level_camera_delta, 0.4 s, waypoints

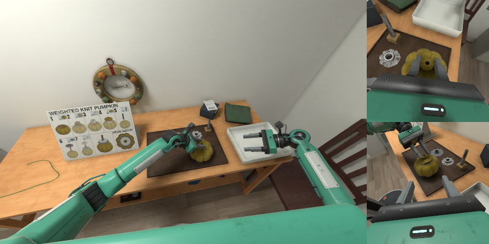R 316 581 400, -88 43 21, 24 0 97, 68. L 101 643 438, 74 60 29, 36 1 -93, 33. Base. Camera 764, 0 73 68, 100 0 0

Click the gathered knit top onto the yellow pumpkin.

R500501502500500500500 L500522500499499502467 B500499500
